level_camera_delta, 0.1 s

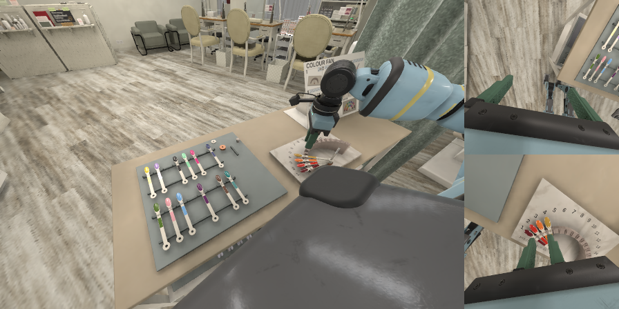R 263 359 394, 2 100 0, 27 0 96, 24. L -403 184 -25, 0 100 0, 79 0 61, 110. Base. Head -37 47. Camera 485, 0 73 68, 100 0 0

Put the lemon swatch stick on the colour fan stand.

R448503491500508500500 L500500500 B500500500
